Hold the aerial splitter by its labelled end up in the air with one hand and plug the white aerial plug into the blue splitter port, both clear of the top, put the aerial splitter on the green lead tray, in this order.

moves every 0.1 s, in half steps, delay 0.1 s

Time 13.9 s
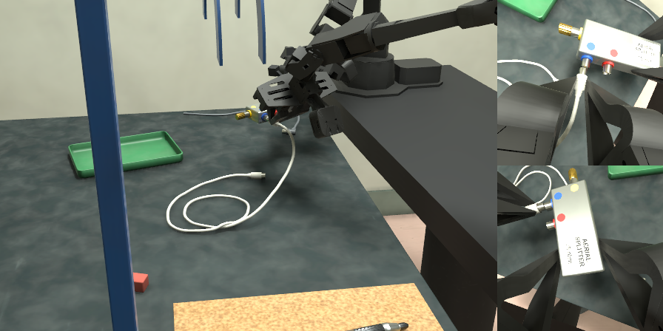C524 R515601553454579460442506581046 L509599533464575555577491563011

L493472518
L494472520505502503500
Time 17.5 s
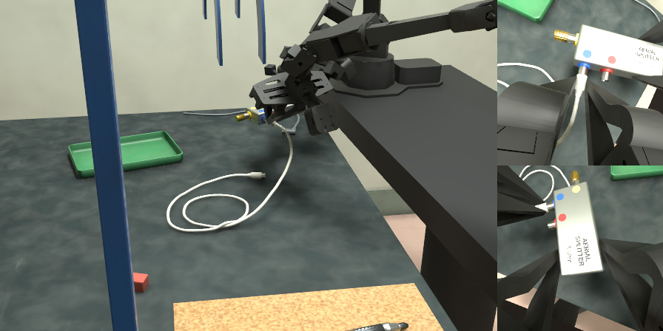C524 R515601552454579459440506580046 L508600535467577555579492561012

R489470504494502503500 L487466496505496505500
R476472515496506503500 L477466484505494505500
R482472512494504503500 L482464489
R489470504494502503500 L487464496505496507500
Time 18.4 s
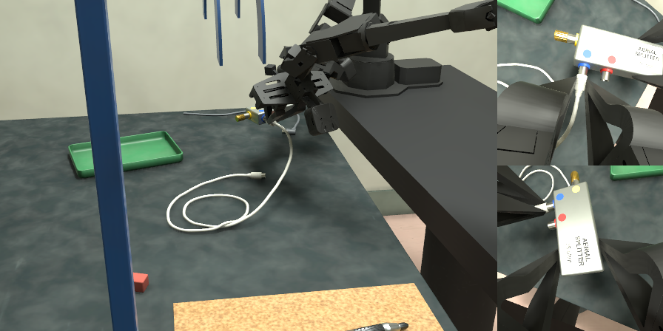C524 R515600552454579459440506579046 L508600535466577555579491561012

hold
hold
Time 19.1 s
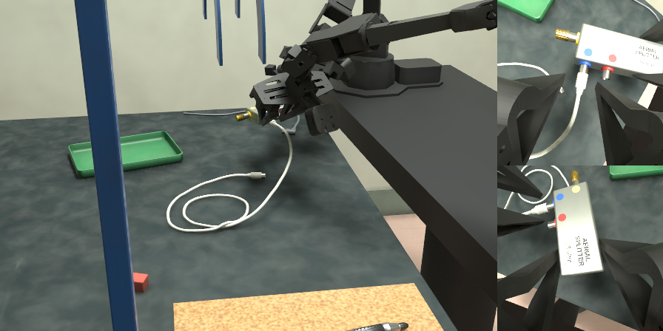C524 R515601553454579460440506580046 L509598534466577554579491561040

R448480496496508503500 L559380427505496505500
R414486496499514504500 L570392419
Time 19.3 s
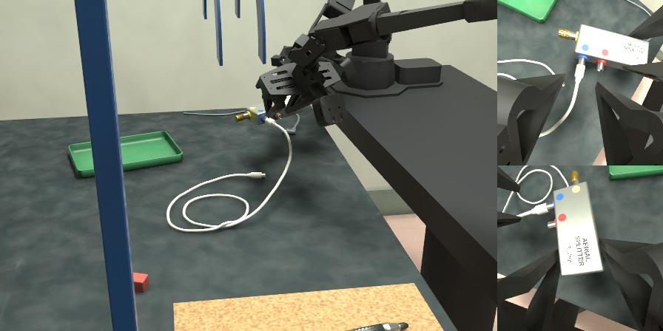C524 R513601553454579460441506580046 L513591529466577554579491561040

R384490498501520504500 L574408418505494505500
R365490500501524504500 L569424424
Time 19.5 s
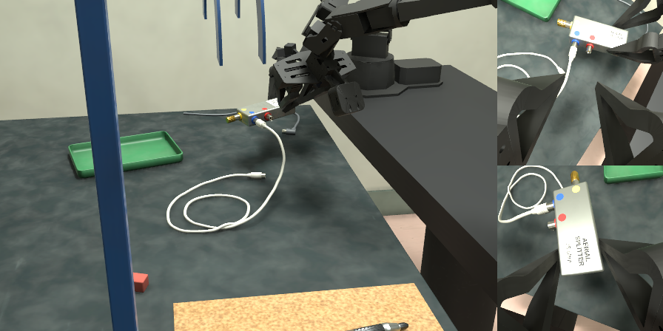C524 R506602553452580464444504583046 L519585523466577554578491562040

R356490501501524504500 L562436431
R354486504499524504500 L550444443505496507500
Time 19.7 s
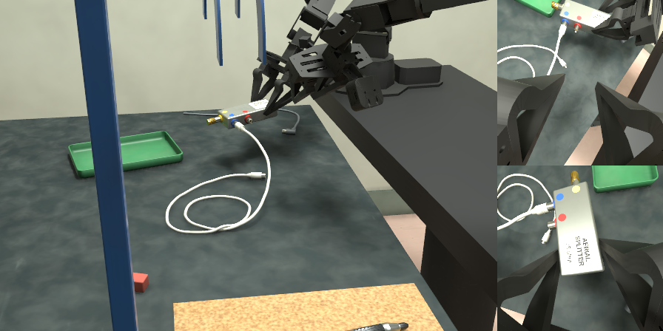C524 R496604554450581469450502586046 L525582518465577554577491563040

R352484504499522504500 L540452454
R352482502497522505500 L528460468
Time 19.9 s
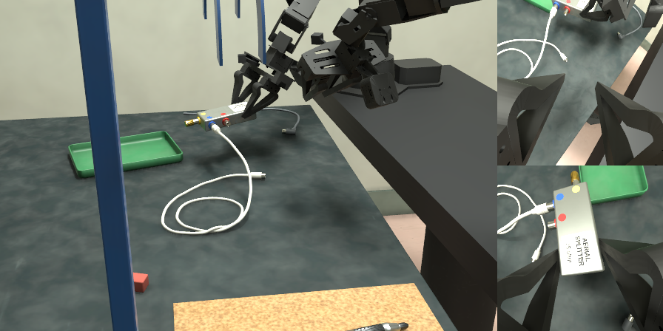C524 R483605555448581474456501590046 L529580514464576554577491563040

R354484502497522505500 L517466480
R354484504495520507500
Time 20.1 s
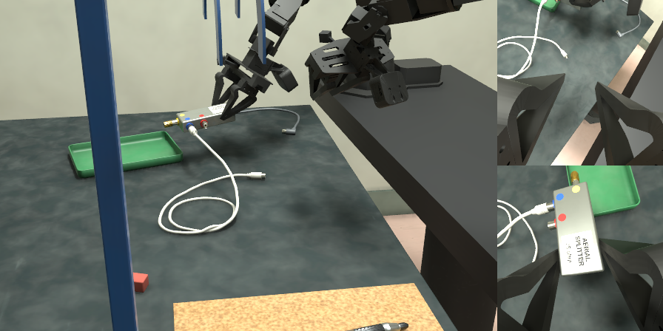C524 R475606555447582477460500592046 L530579513464576554577491563040

R357484507494518509500
R363482508492516510500
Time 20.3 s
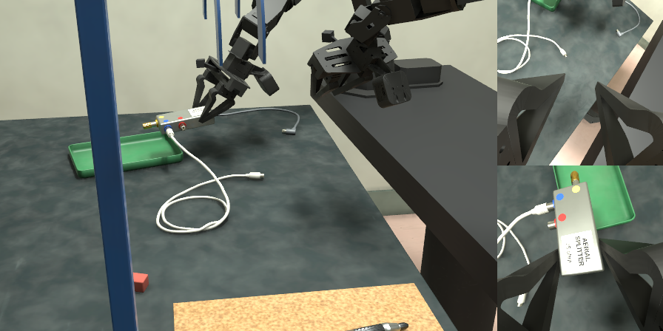C524 R462608556445581480466500594046 L530579512464576554577491563040

R369480509492516510500 L499472494
R383478506492514510500
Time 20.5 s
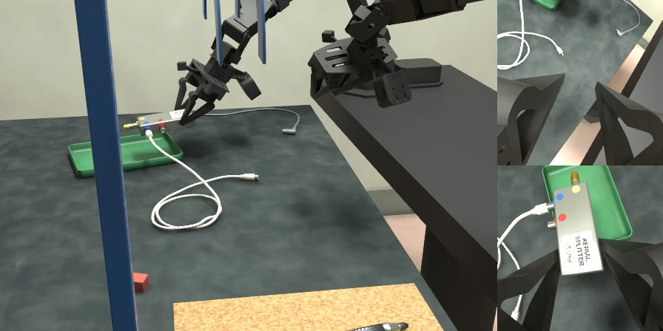C524 R453610557443580482470500595046 L531579512464576554577491563040

R397474504490512512500
R416470500
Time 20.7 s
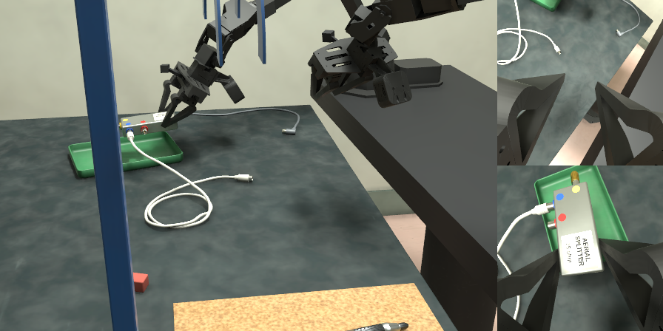C524 R448611557442580483472500596046 L531579512464576554577491563040

R433464499490506512500
R451462499
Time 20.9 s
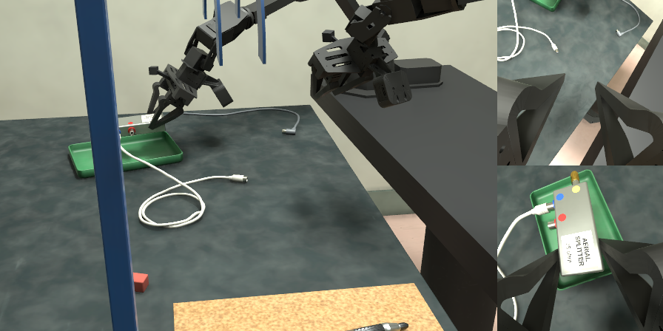C524 R442611557441579483474501597046 L531579512464576554577491563040

R465460501
hold
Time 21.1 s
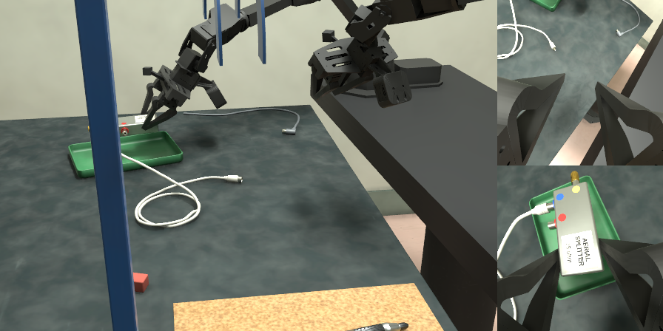C524 R441611557440578483474501597046 L531579512464576554577491563040

R482460499
hold
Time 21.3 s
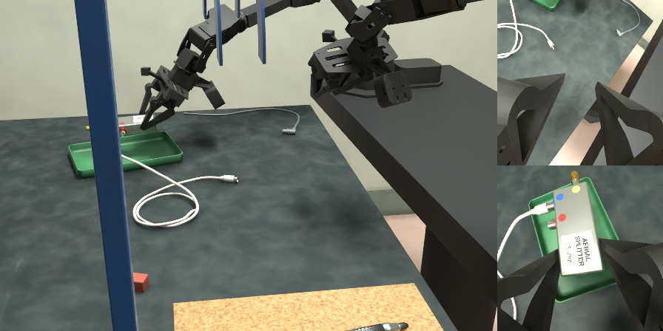C524 R440611557440578483474502597046 L531579512464576554577491563040

hold
hold
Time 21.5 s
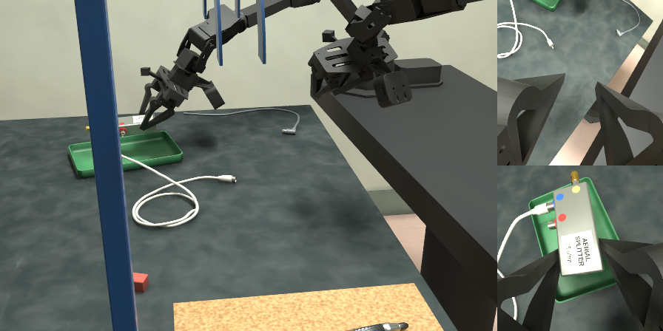C524 R440611557440578483474502597046 L531579512464576554577491563040

R486470489491510508500
R486480480490518510500
R485490474488524511500
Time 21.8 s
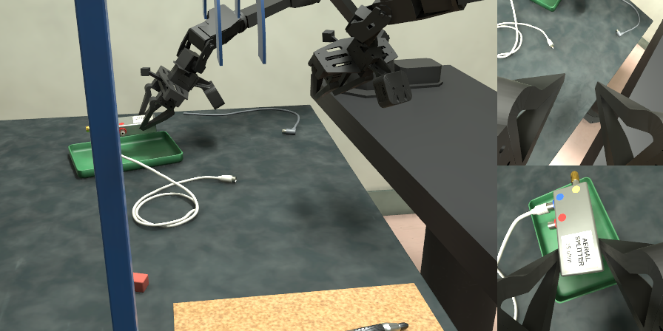C524 R440612557440578484477503597046 L531579512464576554577491563040

R488496470488522511500
R488496470488516512500
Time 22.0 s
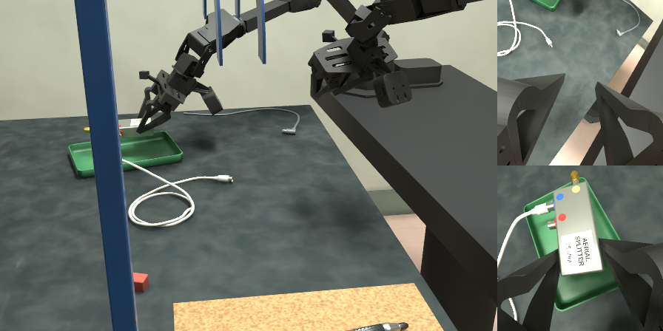C524 R439615557438577487484504599046 L531579512464576554577491563040

R487498476
R481496485492506510500
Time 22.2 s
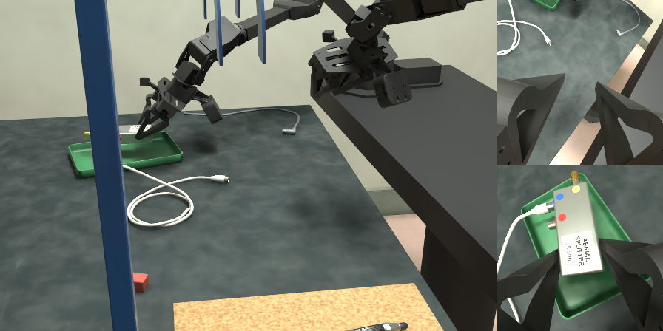C524 R439619555436576489489506599046 L531579512464576554577491563040

R478492490
R478486492494502509500
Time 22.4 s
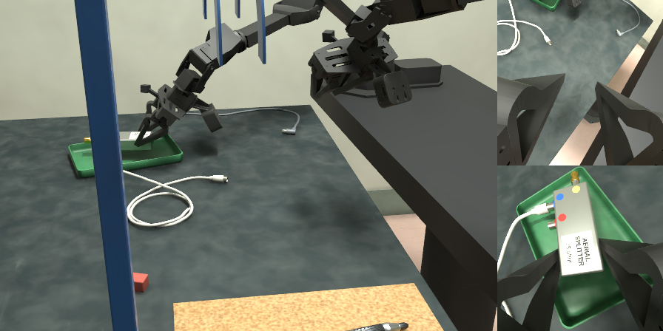C524 R438621554436576489490506599046 L531579512464576554577491563040

R478482494
hold
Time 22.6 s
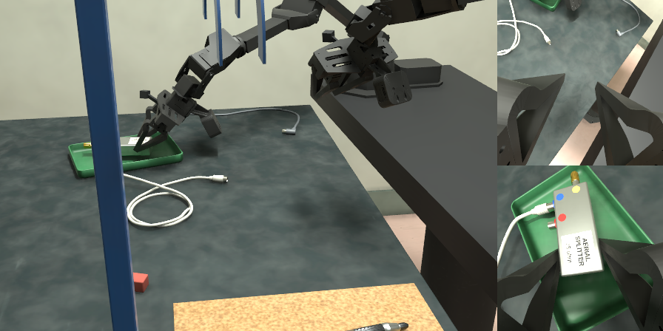C524 R437623554436576489490506599046 L531579512464576554577491563040

hold
hold
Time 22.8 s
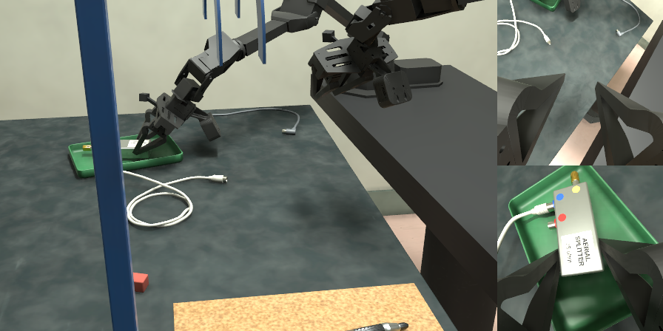C524 R437624554436576489490506599046 L531579512464576554577491563040

hold
hold
R485462497495502507511
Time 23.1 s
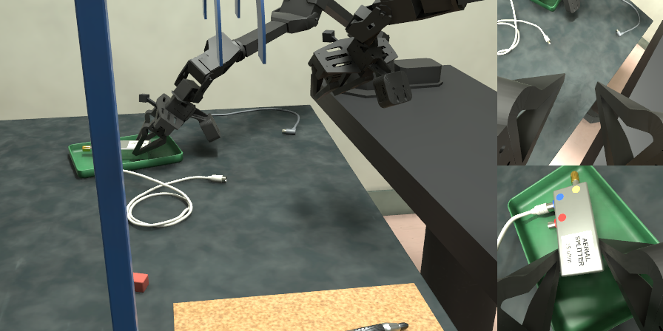C524 R437624554436576489490506599046 L531579512464576554577491563040

hold
hold
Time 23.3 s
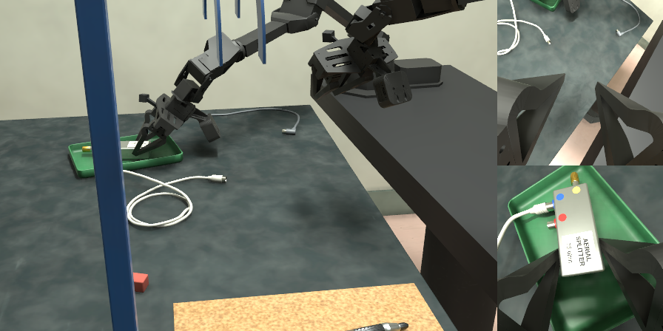C524 R437624554435575489490506599057 L531579512464576554577491563040

hold
R493450495495500505500
R500418492495498505500
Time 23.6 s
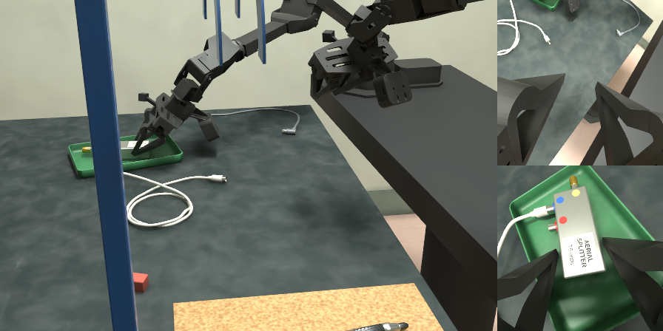C524 R437624554435575489491506599057 L531579512464576554577491563040

R515384495495496505500
R533348502495494505500
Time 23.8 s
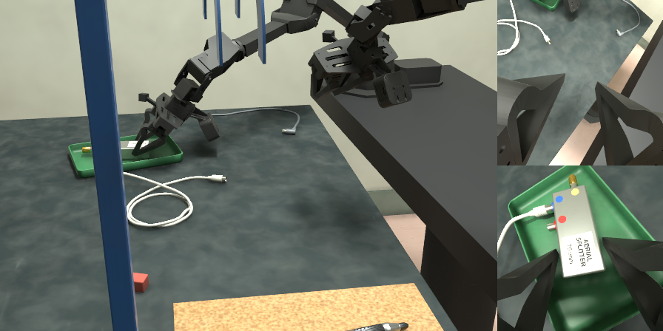C524 R438623554436577490490505599057 L531579512464576554577491563040

R549330513497494505500
R563344522
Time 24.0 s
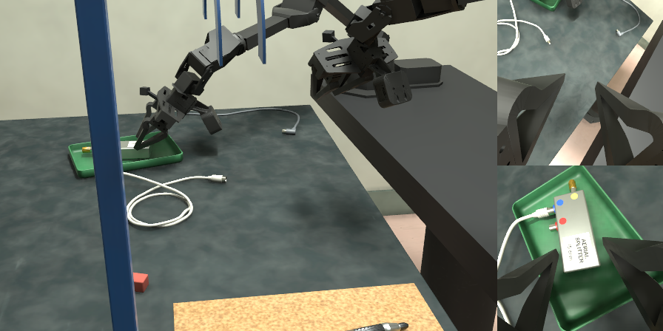C524 R441613556437577489489505599057 L531579512464576554577491563040

R566364526498496502500
R562382525
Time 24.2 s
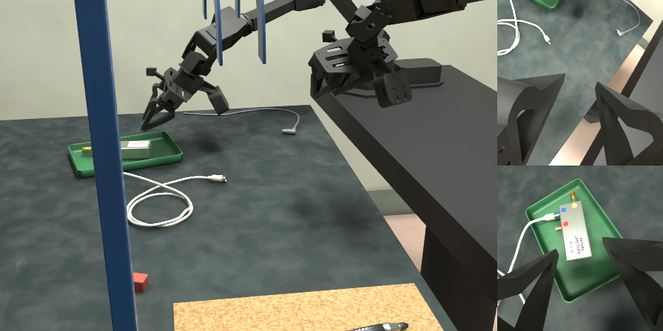C524 R444607558437577490489504599057 L531579512464576554577491563040

R547398520497496505500
R530420508
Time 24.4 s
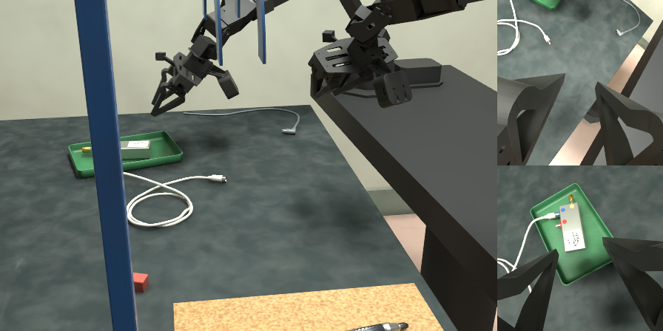C524 R450600560438578490488503599057 L531579512464576554577491563040

hold
hold
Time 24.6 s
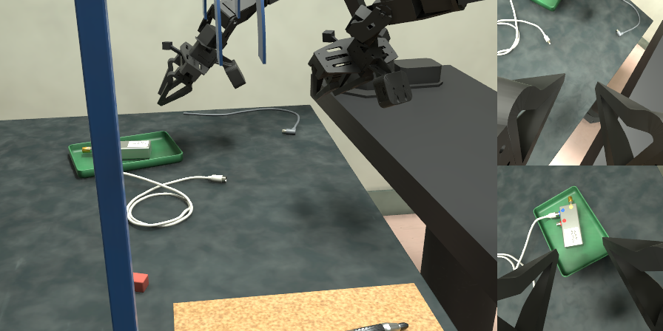C524 R451599561438578490488503599057 L531579512464576554577491563040

hold
hold
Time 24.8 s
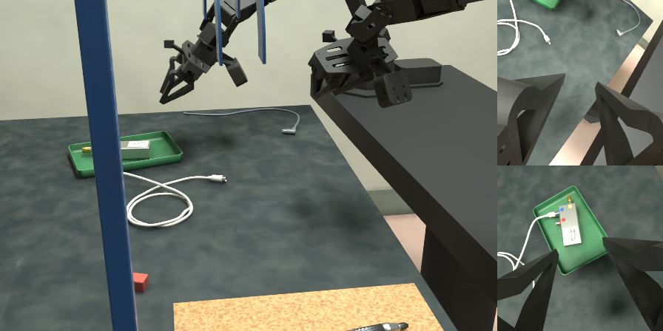C524 R452599561438578490488503599057 L531579512464576554577491563040

hold
hold
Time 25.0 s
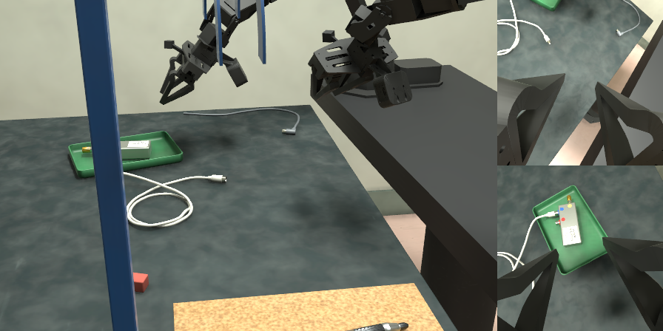C524 R452599561438578490488503599057 L531579512464576554577491563040

hold
hold
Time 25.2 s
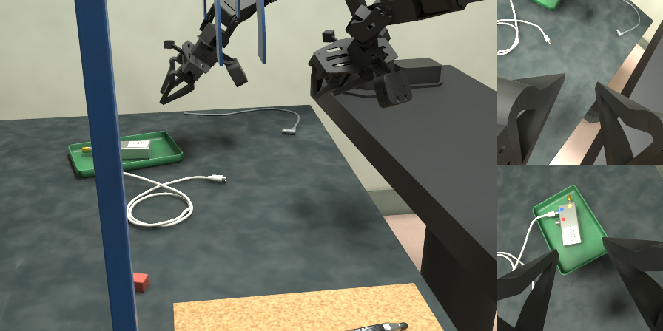C524 R452599561438578490488503599057 L531579512464576554577491563040

hold
hold
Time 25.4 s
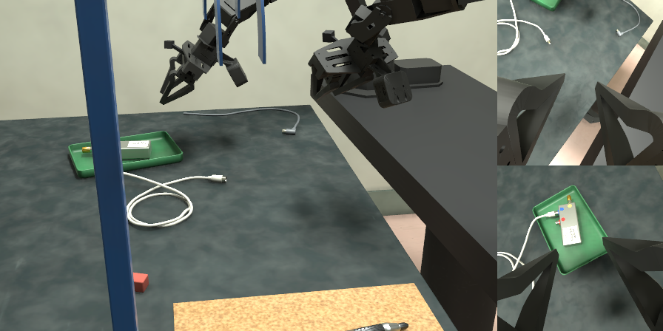C524 R452599561438578490488503599057 L531579512464576554577491563040

hold
hold
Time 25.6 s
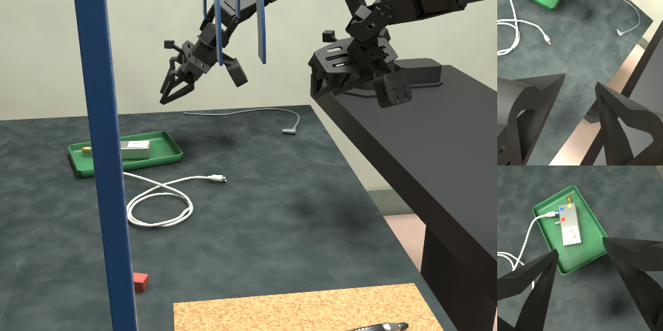C524 R452599561438578490488503599057 L531579512464576554577491563040

done
